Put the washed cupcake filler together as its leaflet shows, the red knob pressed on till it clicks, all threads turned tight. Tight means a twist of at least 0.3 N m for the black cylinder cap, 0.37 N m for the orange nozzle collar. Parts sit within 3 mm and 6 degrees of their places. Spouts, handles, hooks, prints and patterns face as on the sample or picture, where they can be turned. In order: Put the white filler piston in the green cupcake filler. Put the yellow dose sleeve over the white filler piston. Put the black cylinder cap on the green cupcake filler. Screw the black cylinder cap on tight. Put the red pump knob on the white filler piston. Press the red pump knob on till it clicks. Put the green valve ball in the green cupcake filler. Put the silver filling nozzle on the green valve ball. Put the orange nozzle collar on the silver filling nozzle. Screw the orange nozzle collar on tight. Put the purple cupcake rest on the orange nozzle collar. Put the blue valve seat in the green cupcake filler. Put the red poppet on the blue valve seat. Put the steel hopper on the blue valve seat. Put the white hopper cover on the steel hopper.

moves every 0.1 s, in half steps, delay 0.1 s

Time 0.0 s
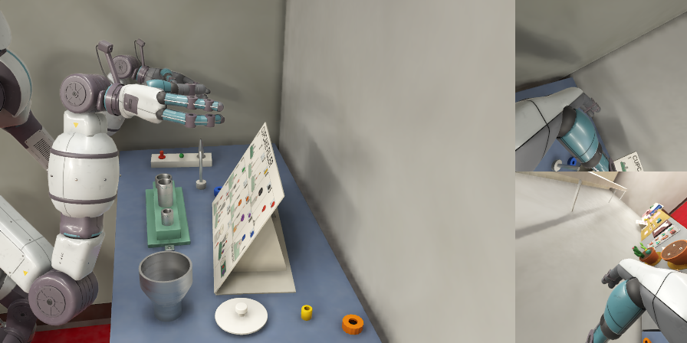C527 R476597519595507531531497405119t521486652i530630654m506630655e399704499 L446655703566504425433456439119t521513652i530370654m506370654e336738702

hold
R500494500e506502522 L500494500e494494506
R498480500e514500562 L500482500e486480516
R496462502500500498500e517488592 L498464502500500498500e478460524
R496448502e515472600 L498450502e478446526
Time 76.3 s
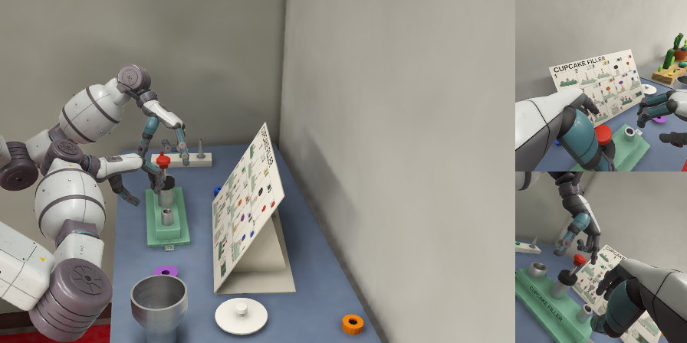C527 R427689586540589521579455542042t521527653i534589655m509590655e420671453 L436680621493590458401500515085t521514652i522371653m508446597e323693628

Li500499500
R505504489500498500500 L501488502
R509508469500496500500 L499466504502498501500
R516514446500492500500e500486425 L498456527507492496500
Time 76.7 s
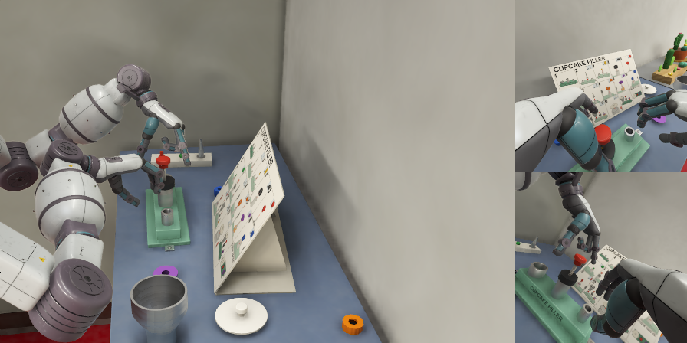C527 R428690584539589522578455543042t521527653i534589655m509590655e420671450 L436677621494590458401500515086t521514652i522370653m508445593e324692629

R524522428500490500500e498478397 L497466560515484492500
R530526415500488500500e493472379 L495484591520478489500
R531530411500486500500e486468373 L496502603522474488500
R531532413500486500500e481466377 L495516605522474488500
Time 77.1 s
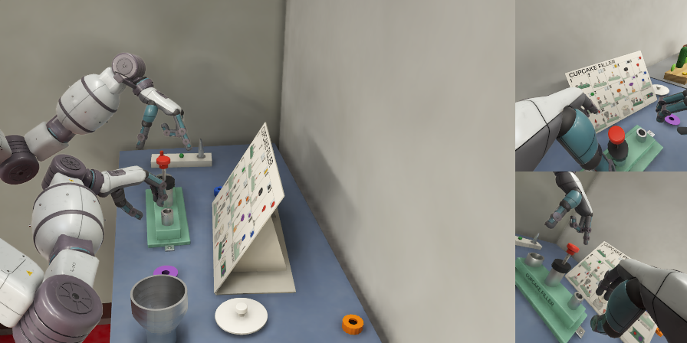C527 R432694570538589524575455548042t521527653i534589655m509590655e419665428 L436673634503594467400504504086t521514652i522370653m508445593e320689635

R528532416500488500500e478464387 L497522606520474489500
R523530432500490500500 L498524604517474491500
R517528451500492500500 L498528604516472495500
R510522474 L498532604514472496500
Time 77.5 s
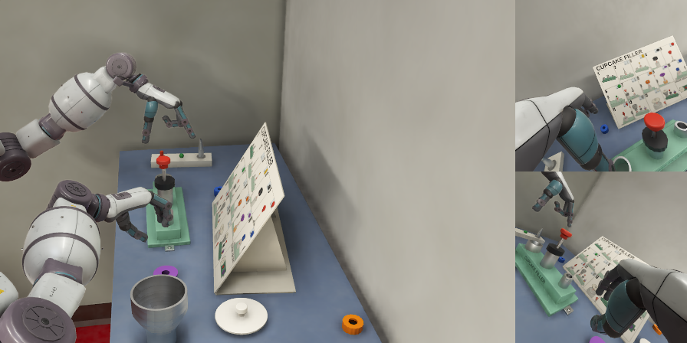C527 R437700555537589527571454554042t521527653i534589655m509590655e414660409 L436677656514597480402512487086t521514652i522370653m508445593e312690637

R505510489 L499534606513472498500e484502504
L500538604513474500500e491500502
L500540602510474501500
L500540602510472503500
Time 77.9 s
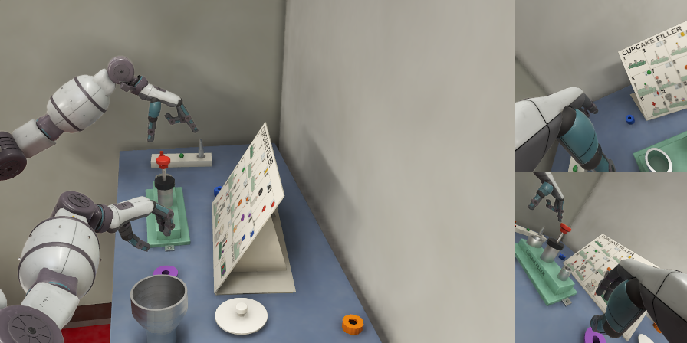C527 R438702553536589528570454555042t521527653i534589655m509590655e413659407 L435684677517598491405514470086t521514652i522370653m508445593e311689638

R498502499 L501546601508472507500
L501550599506472508500
L504554597505474510500
L504560591505474512500
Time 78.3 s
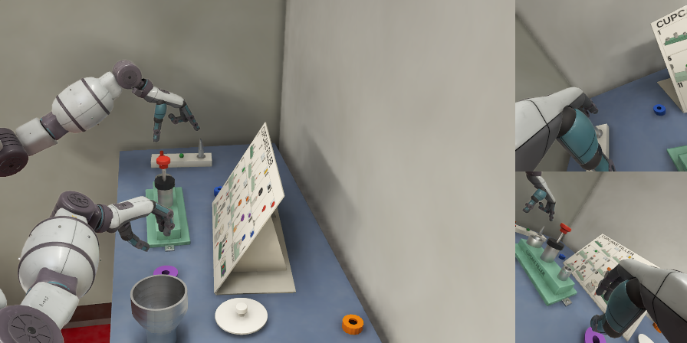C527 R438702553536589528570454555042t521527653i534589655m509590655e413660407 L435692697514599497412511454086t521514652i522370653m508445593e313686640

L504566583504476514500
L502564561504478514500
L503558539505482512500
L503540518
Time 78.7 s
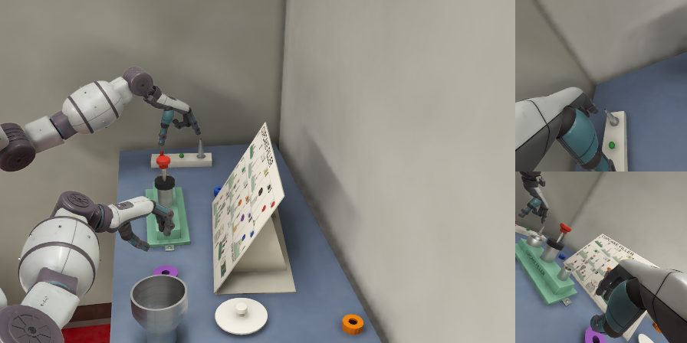C527 R438702553536589528570455555042t521527653i534589655m509590655e413660407 L435705712505600501419504441086t521514652i522370653m508445593e318684641

R500500500
L500506500502498501500
hold
hold
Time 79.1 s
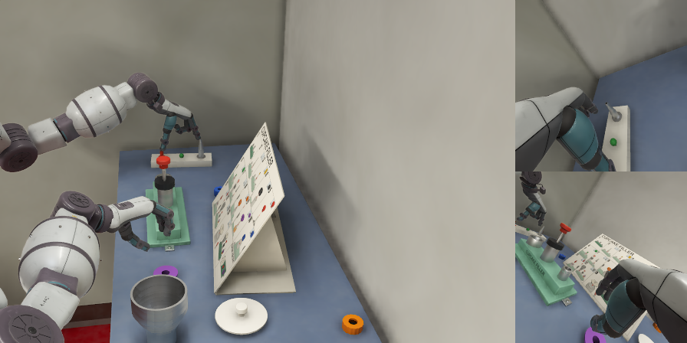C527 R438702553536589528570454555042t521527653i534589655m509590655e413660407 L435708714503600502422504438086t521514652i522370653m508445593e319684641

hold
L499524498t500493502i500502501
L499548498t500490502i499505502
L499566498t500487501i499508502
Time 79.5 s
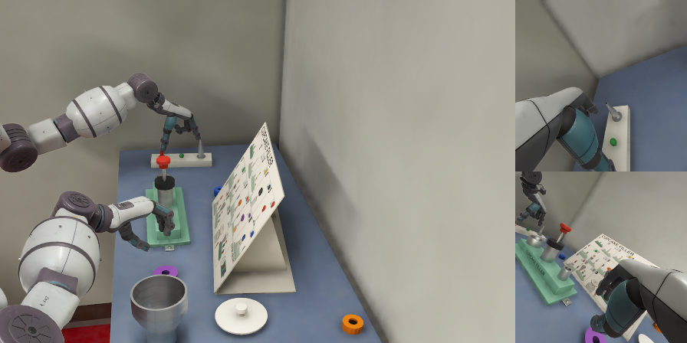C527 R438702553536589528570454555042t521527653i534589655m509590655e413660407 L435713713503600502422503438079t521509653i522372653m508445593e318685640

L500558500t500488500i500510501
L499552502t500490499i500509500
L498546499t500490500i500508499
R499504502499498502500 L500548500t500487500i500508499
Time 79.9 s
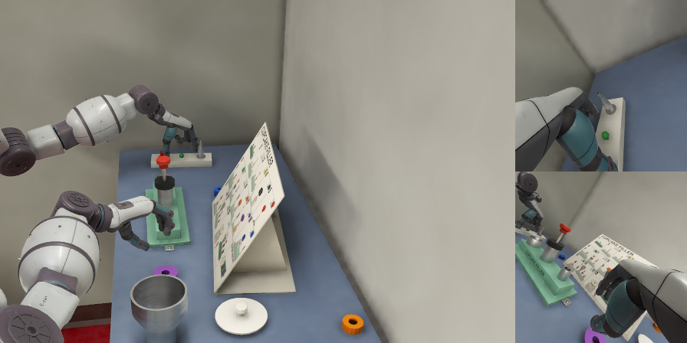C527 R438702552536589528570454555042t521527653i534589655m509590655e413659407 L435719713502600502422503438065t521501653i521385655m508445593e319686639

Lt500485496i500509500
Lt501484492i500510496
Lt502485492i501513491
L501544502504500495500t502489490i502515488
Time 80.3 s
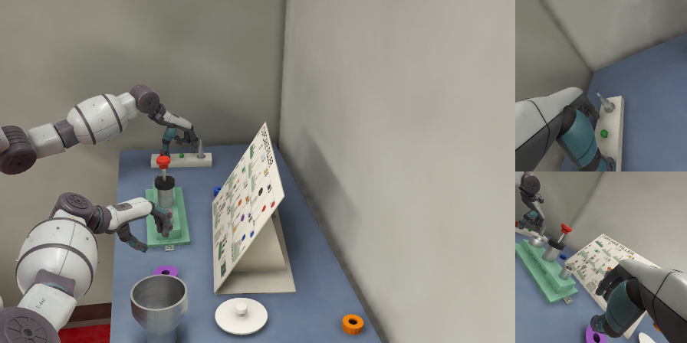C527 R437702552535589528570455555042t521527653i534589655m509590655e413659407 L435720713501600501421502438050t521488648i521390652m508445593e319686639

Lt502492489i504515485
Lt502492491i503511490
L506520502t501491494i501505494
Lt501495499i501504499
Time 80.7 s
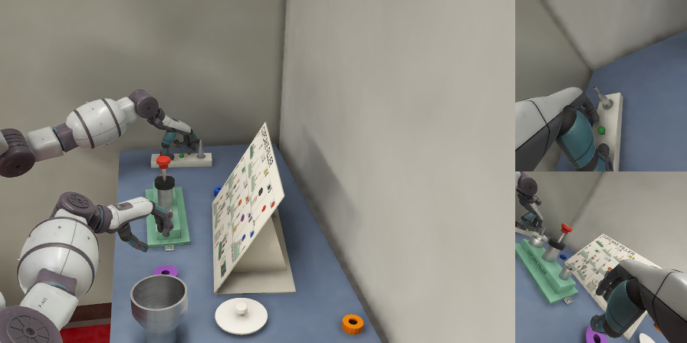C527 R438702553535589528570455556042t521527653i534589655m509590655e413659407 L435724714502600501421502438027t524474633i525410635m508445593e318687638

Lt500503502i501504500
Lt500505503i501505500
Li500505500
Li500505500
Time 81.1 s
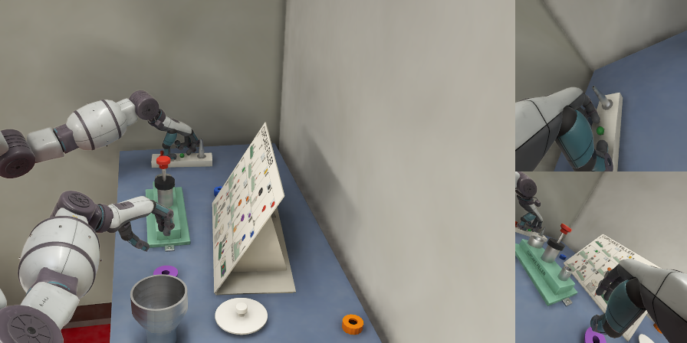C527 R438702553535589528570455556042t521527653i534589655m509590655e413659407 L435723714503600502421503438024t524474634i526415635m508445593e318687638

Li500505500
Li501505500
Li501505500
Li501505500
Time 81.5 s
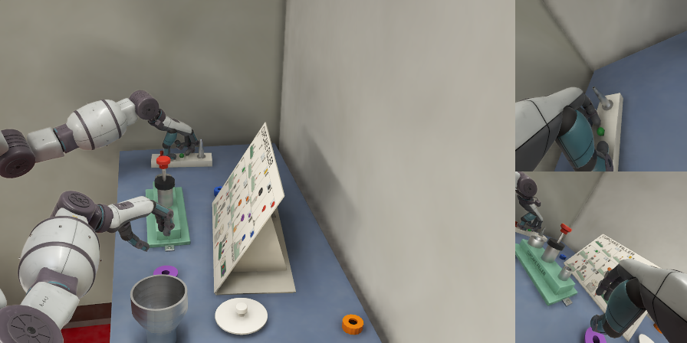C527 R438702553535589528570455556042t521527653i534589655m509590655e413659407 L435723714503600502422503438022t524475634i526420635m508445593e318687638

Li500505500
Li500505500
Li500505500
Li501505500
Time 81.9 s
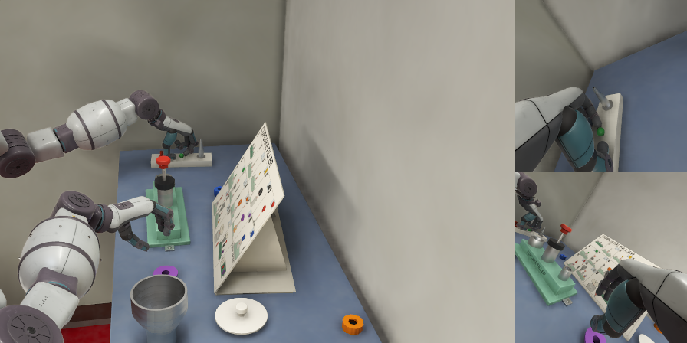C527 R438702553535589528570455556042t521527653i534589655m509590655e413659407 L435723714503600502421503438019t524475634i527426636m508445593e318687638

Lt500502501i500501500
Lt501497499i501503498m500500498
Lt501493498i501506496m501501496
hold
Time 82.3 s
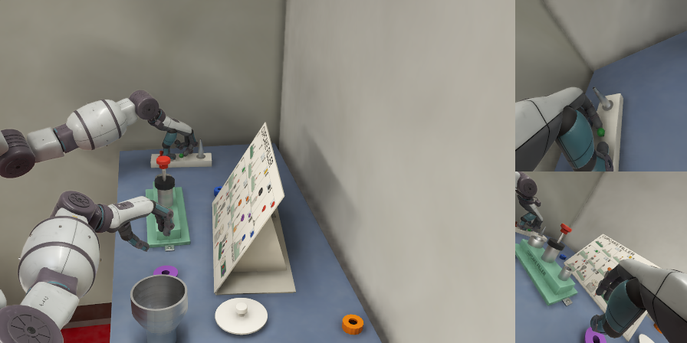C527 R438702553535589528570455556042t521527653i534589655m509590655e413659407 L435724714503600502422503438015t524473633i528430634m508446591e318687637

Lt500495499i501506499m500500496
R502500501 Lt500497500m500500496
Li500503501m500500496
Li500502501m500500496
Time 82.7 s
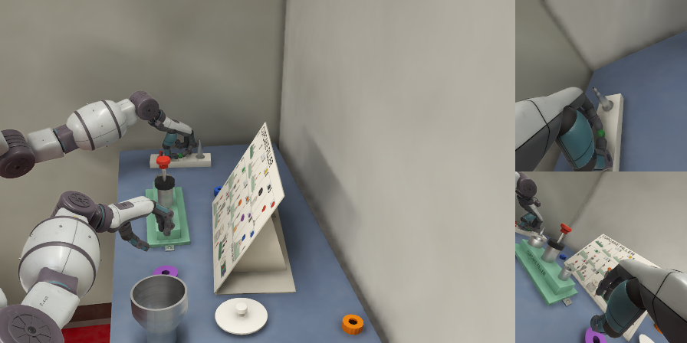C527 R438702553535589528570455556042t521527653i534589655m509590655e413659407 L435724714503600502422504438007t525468632i528434633m509446586e318688637

L499492498501502498500m500500496
L497468495504506495500m500500496
L496438484510510486500t500498500i501504499m500499497
L497416468515516479500
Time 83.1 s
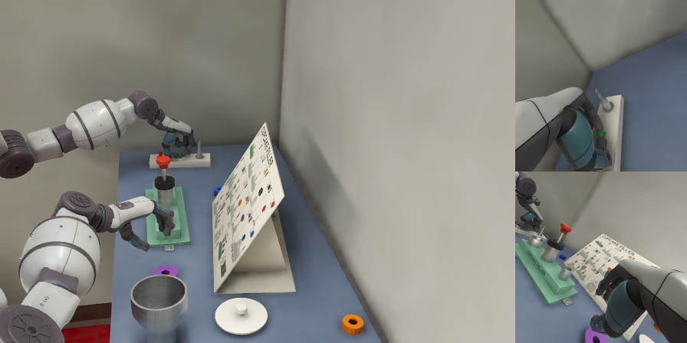C527 R439702553535589528570455556042t521527653i534589655m509590655e413659407 L435718713507600505420509441007t525467633i528435635m509446581e315688638

L495410446518520474500
L496408430518522474500t500498499i500504498
L498414416519524479500e447526482
L502420411518524482500
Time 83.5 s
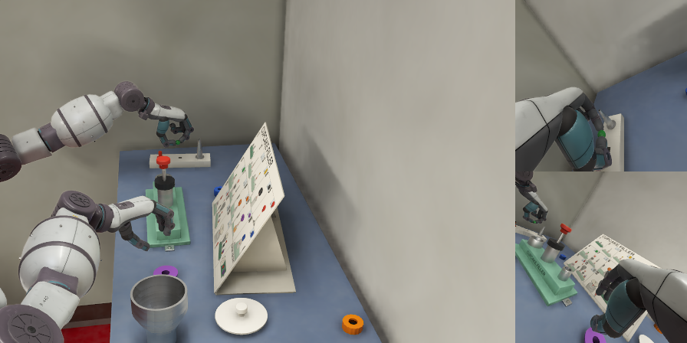C527 R438702553535589528570455556042t521527653i534589655m509590655e413659407 L436699700525596516415529456007t525467633i528435635m509445580e303693635

R500502500 L504428405514524488500
L505430401511524493500
L504436397509524499500
L504440397508524502500
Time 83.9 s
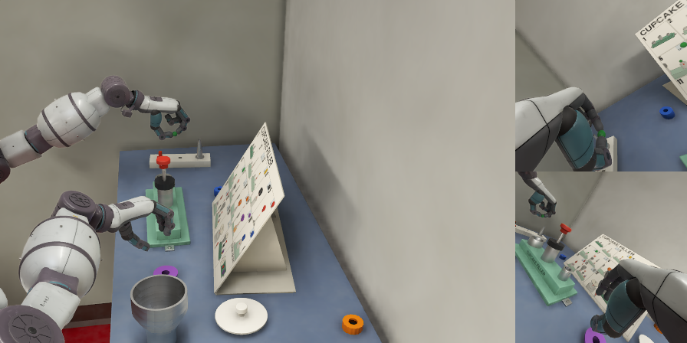C527 R438702553535589528570455556042t521527653i534589655m509590655e413659407 L437687684533592520412538471006t525467633i528435635m509445580e298694635

L506444391505524504500
L507450389505524506500
L507456387506524506500e517492505
L505458387506524506500e522494503
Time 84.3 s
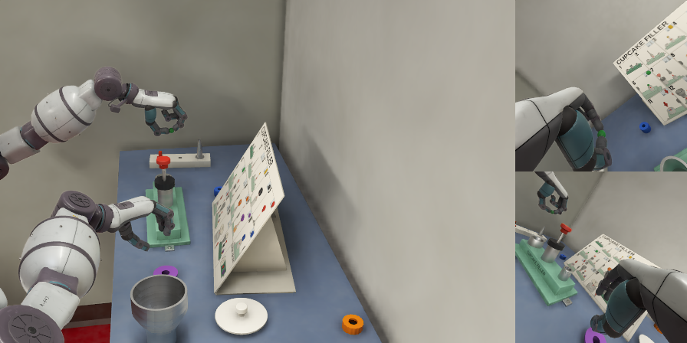C527 R438702553535589528570455556042t521527653i534589655m509590655e413659407 L438676662534592519408537487006t525467633i528435635m509445580e299692637

L506464383505524506500
L506474383505524506500
L507482381505524506500
L507490381506524506500
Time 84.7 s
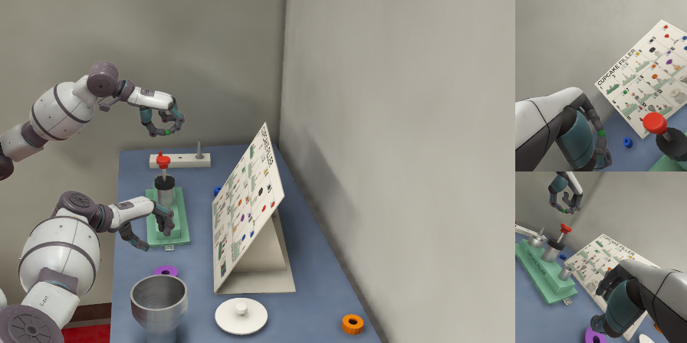C527 R438702553535589528570455556042t521527653i534589655m509590655e413659407 L439669636534592518406533505006t525467633i528435635m509445580e304692637

L508502379506524506500
L509514381504522507500e534512479
L507534387501522511500e532516472
L509550396498524514500
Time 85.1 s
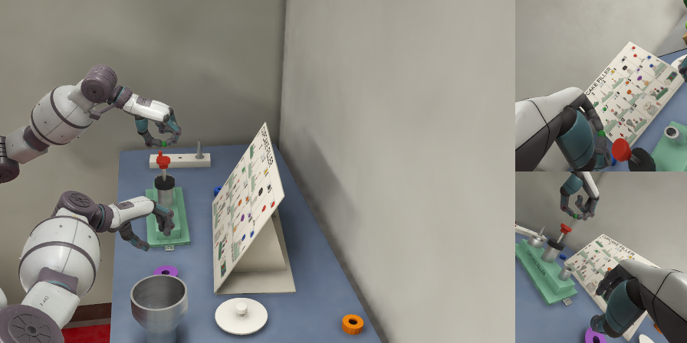C527 R438702553535589528570455556042t521527653i534589655m509590655e413659407 L441671613532593517406528521006t525467633i528435635m509445580e311693633

L508572411494524521500
L509588430490524526500
L509600450487524528500
L509604469485522529500
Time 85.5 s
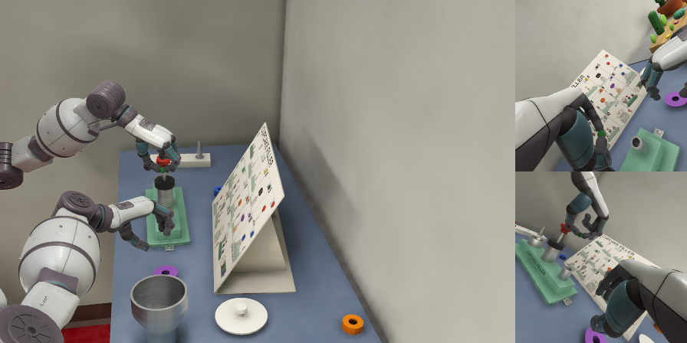C527 R438702553535589528570455556042t521527653i534589655m509590655e413659407 L442685598520597509407516534006t525467633i528435635m509445580e315695630

L507596483486520527500e512506489
L504574493487516521500
L501548498490510514500
L499520502
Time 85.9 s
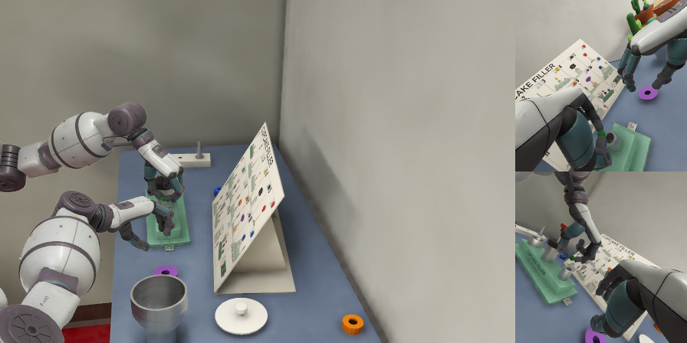C527 R438702553535589528570455556042t521527653i534589655m509590655e413659407 L442703594504600498411504545006t525467633i528435635m509445580e317695628

hold
L500500500
hold
hold
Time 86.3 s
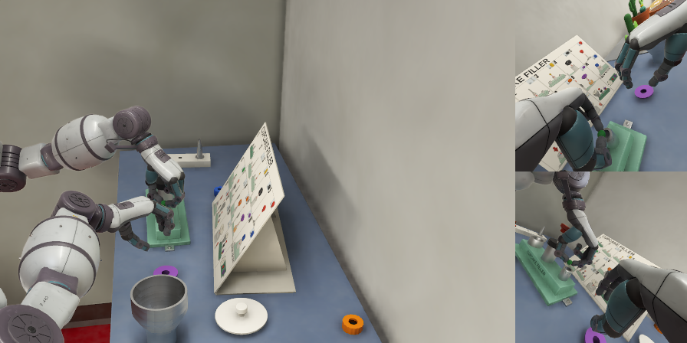C527 R438702553535589528570455556042t521527653i534589655m509590655e413659407 L442704594503600497411504545006t525467633i528435635m509445580e317695628

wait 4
L500498500
hold
hold
hold
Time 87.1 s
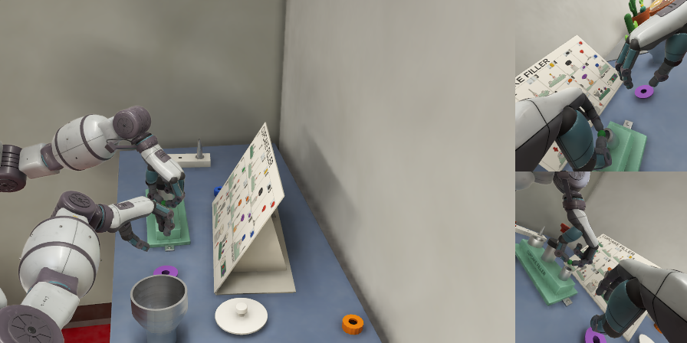C527 R438702553535589528570455556042t521527653i534589655m509590655e413659407 L442704594503600497411504545006t525467633i528435635m509445580e317695628

L507508496
L512516493
L512520493502500501500
L507516498
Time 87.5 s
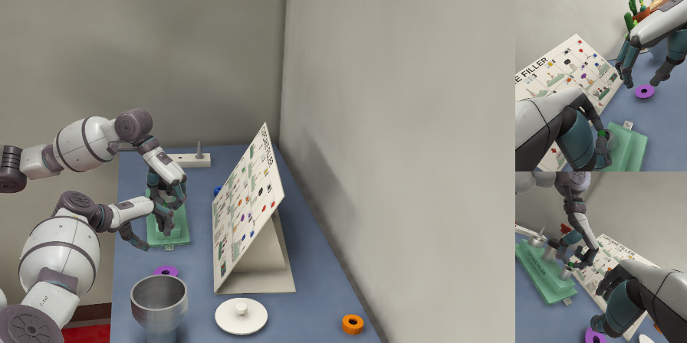C527 R438702553535589528570455556042t521527653i534589655m509590655e413659407 L444706593503600498411504545006t525467633i528435635m509445580e318696627

L502510499
hold
hold
hold
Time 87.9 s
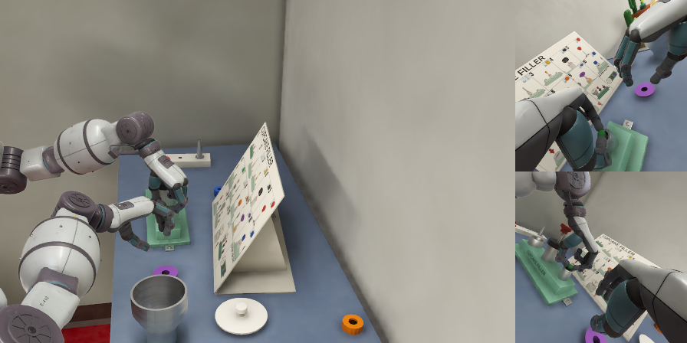C527 R438702553535589528570455556042t521527653i534589655m509590655e413659407 L444708593503600498411503545006t525467633i528435635m509445580e318696627

L500500500500498500500t500499500i501502499
L500500500500494500500t499500500i500501500
L500500500500492500500t500501500i500499500
L500500500500492500500
Lt501501499i500499499
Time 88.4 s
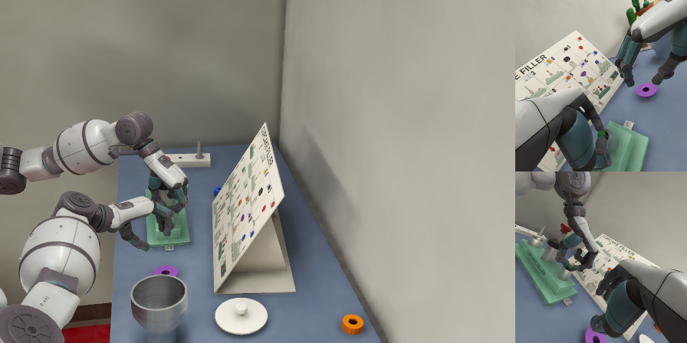C527 R438702553535589528570455556042t521527653i534589655m509590655e413659407 L444707593503600498409503542008t524468634i528434636m509445580e318697626

Lt501502500i500499500
Lt500506500i499494500m500500501
Lt499508501i498488500m500501506
Lt499505500i498486500m500500507
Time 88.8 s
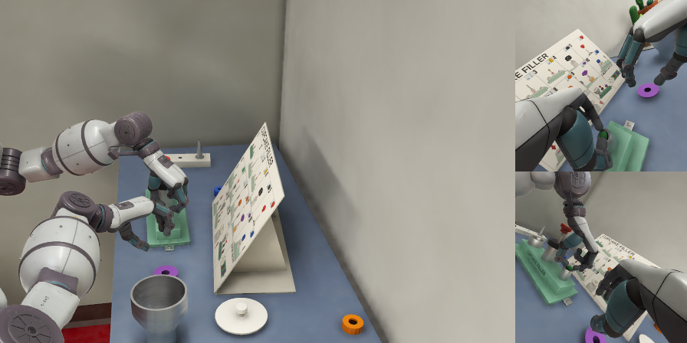C527 R438702553535589528570455556042t521527653i534589655m509590655e413659407 L444708593503600498409503540014t525472633i527430635m509445581e318697626

Lt499500500i499489500m500500508
Lm500500507
L500492500t500497500
L500484500t501497500
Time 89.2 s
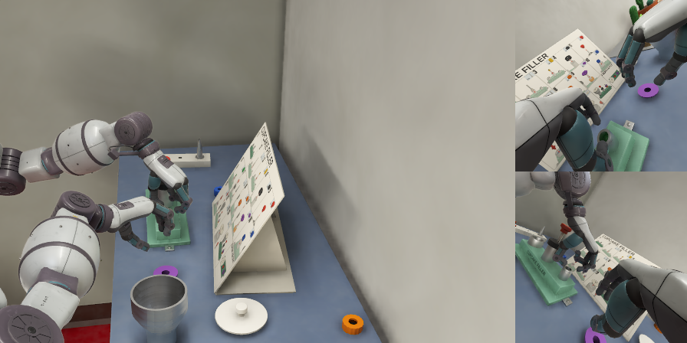C527 R438702553535589528570455556042t521527653i534589655m509590655e413659407 L444707593503600498409503540022t524474633i526417635m509446591e318697626

L500484500
L498492499t500497500m500500501
Lt500497500
hold
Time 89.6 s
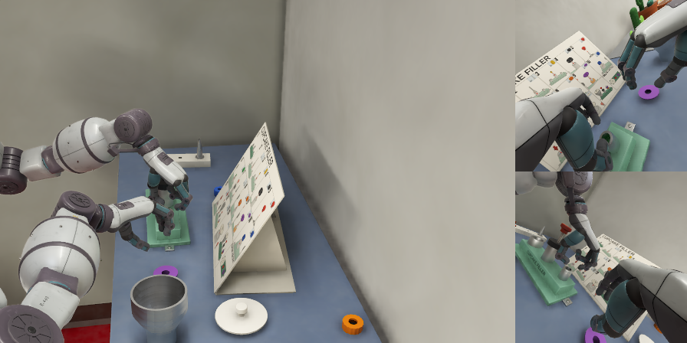C527 R438702553535589528570455556042t521527653i534589655m509590655e413659407 L444705593503600498409503540018t524469634i526417635m509446593e318696626

Lt500497500
Li500499501
Lt500503507i499492510m499499510
Lt499520518i501475519m498488535
Lt500533519i502466517m499455555
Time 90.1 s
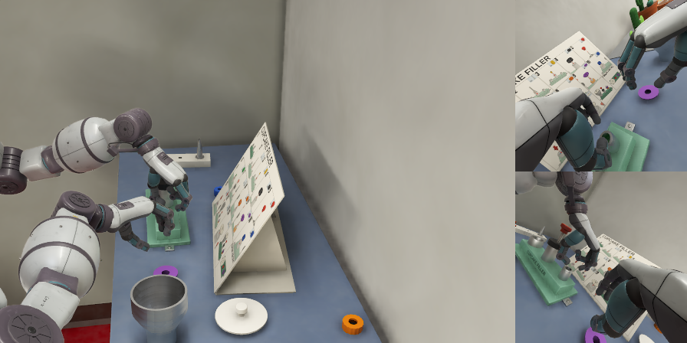C527 R438702553535589528570455556042t521527653i534589655m509590655e413659407 L444705593503600498409503540028t525473642i525405647m508445607e318696626

Lt499536511i507466507m501429548
Lt498526501i507483500m502446525
Li506492498m502469503
Lt498507498i503496499m501487499
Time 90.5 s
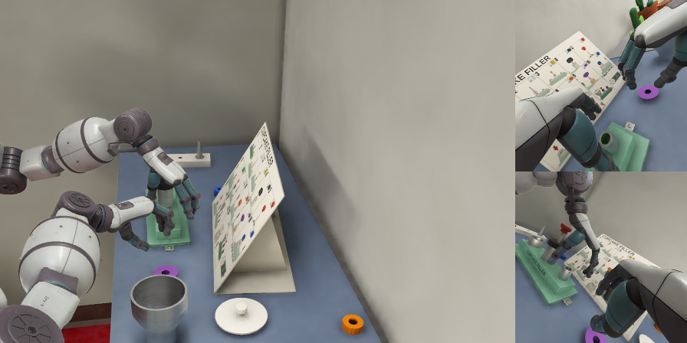C527 R438702553535589528570455556042t521527653i534589655m509590655e413659407 L444705593503600498409503540114t523510653i533374654m509379655e318696626

hold
L502498501t499495501i500503501m500503500
L513484504499494496500t500489501i500510501m500510500
L530464511498486493500t500487501i500512500m500512500
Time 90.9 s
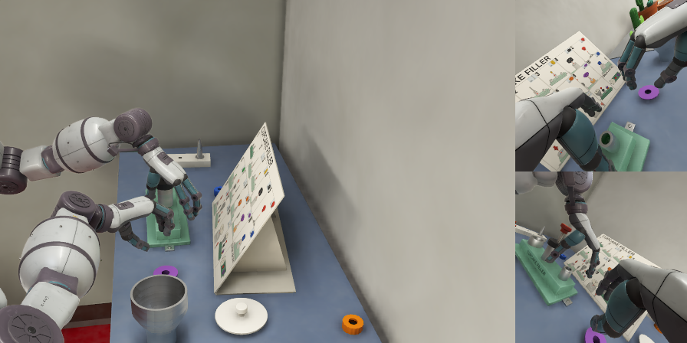C527 R438702553535589528570455556042t521527653i534589655m509590655e413659407 L446703594505600498408505538106t522505653i534378655m509379654e319696626

L553450525495478488500t500488500i500511499m500511500
L573446541494472486500t500489500i500510500m500511500
L580454560492468485500t500489500i500510500m500511500
L579458578492468485500t500489500i500510500m500511500
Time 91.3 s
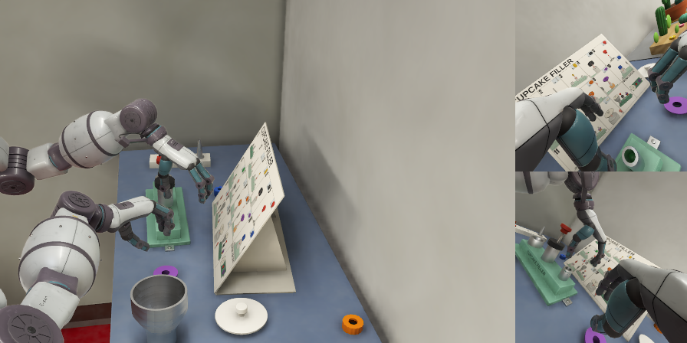C527 R438702553535589528570455556042t521527653i534589655m509590655e413659407 L460693603514599495403515519079t522491653i534392654m509393654e327695624

L565466595492468485500t500489500i500510500m500511500e530494492
L550472605490468486500t500489500i500511500m500511500
L530482614488466490500t500490500i500511500m500511500
L518484620488466492500t500491500i500511500m500511500
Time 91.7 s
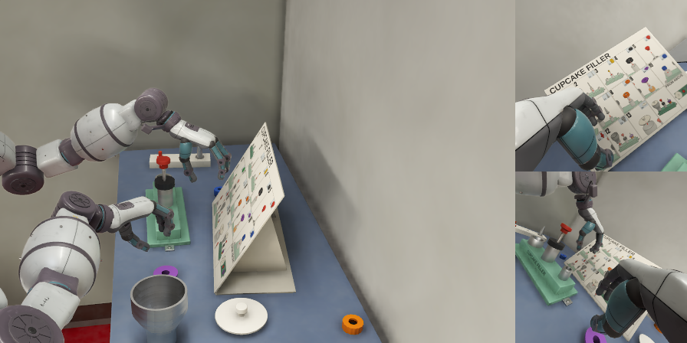C527 R438702553535589528570455556042t521527653i534589655m509590655e413659407 L469688621522597492402522499055t522479653i534403654m509405654e332693624

L502492624487468494500t500491500i500511500m500505500
L489496624485468493500i500504500m500505500
L479500623485468495500t500498500i500504500
L474502620485468495500t500502500i500500501m500500501
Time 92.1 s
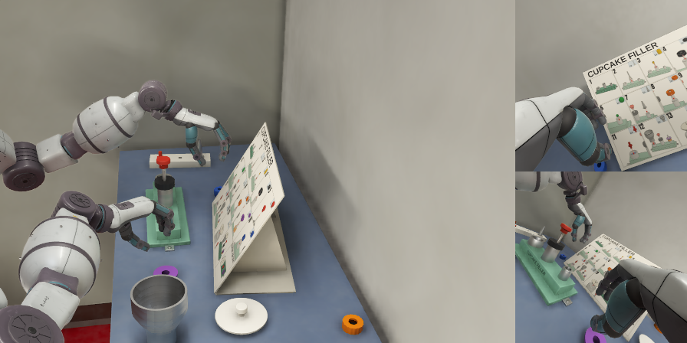C527 R438702553535589528570455556042t521527653i534589655m509590655e413659407 L468687645528595487406524475039t522471653i534412654m509413654e329692627

L468506618487468496500t500495499i500504499m500503499
L463508616487468496500t500499500i500501500m500501500e475504505
L460510617487468496500t500495499i500503499m500503499
L461510616487468496500t500502501i500499501m500500501
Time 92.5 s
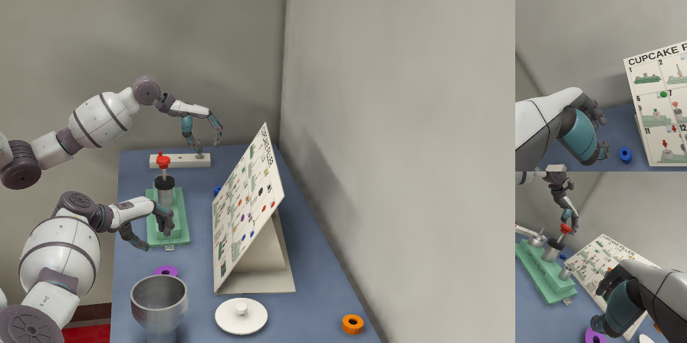C527 R438702553535589528570455556042t521527653i534589655m509590655e413659407 L460688671534592483416522451034t522469653i534415654m509415654e325692629

L461514616485468500500t500501500i500499500m500499500
L461516614483468501500m500499500
L465518615482468503500
L467522615484468505500
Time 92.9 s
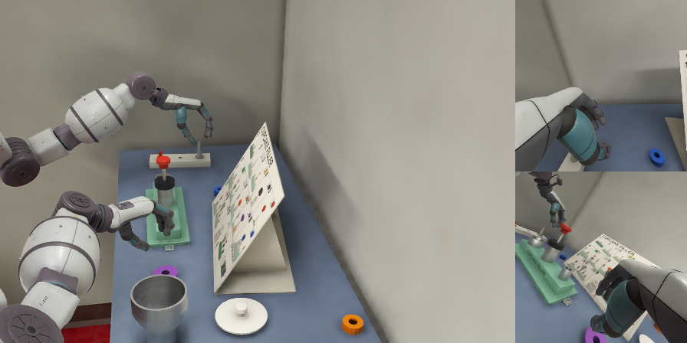C527 R438702553535589528570455556042t521527653i534589655m509590655e413659407 L454691691537591480427515434037t521470653i534414654m509414654e323690632

L471522615483466507500
L477528610483468509500
L487534590486472510500
L497534566491478510500
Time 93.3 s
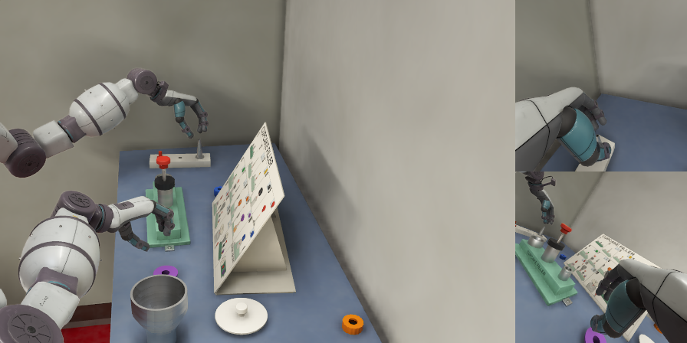C527 R438702553535589528570455556042t521527653i534589655m509590655e413659407 L449697712537590476442503419037t521471653i534414654m509414654e328684637

L502524534496486505500
L502510513499494502500
L500500500
hold
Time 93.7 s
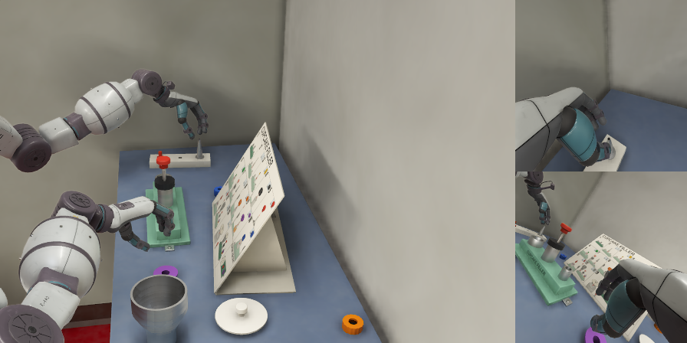C527 R438702553535589528570455556042t521527653i534589655m509590655e413659407 L449700717536590476447499415037t521471653i534414654m509414654e330682638

hold
hold
hold
L498510493
L494522486
